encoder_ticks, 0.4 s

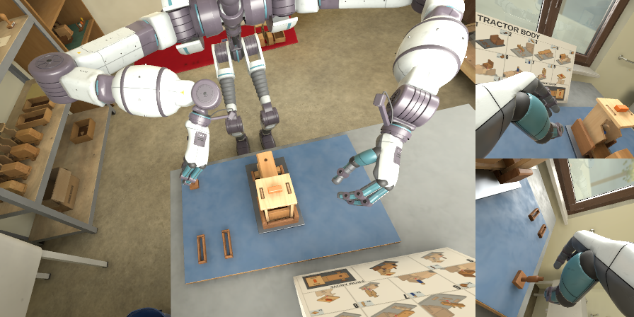R joints 145 48 -109 129 46 -106 65, 688 -259 122, 7 -65 -76, 99 -2 10, 27, tips 21 25 153, 22 91 154, 9 54 93. L joints 140 59 -108 99 109 -24 48, 855 172 150, 1 -77 -64, -100 -1 0, 23, tips 21 -36 153, 30 -80 155, 6 -80 155. Torso joints 271. Base. Camera 1094 -40 771, -54 -6 -84, 15 97 -17
3696,2598,812,3514,2566,846,2787,27,21,25,153,22,91,154,9,54,93,3638,2716,820,3174,3293,1777,2594,23,21,-36,153,30,-80,155,6,-80,155,271,0,0,2048

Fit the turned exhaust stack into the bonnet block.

3673,2593,788,3516,2538,854,2813,18,21,32,153,22,87,154,9,54,92,3637,2715,820,3174,3292,1778,2594,23,21,-36,153,30,-79,155,6,-80,154,271,0,0,2048
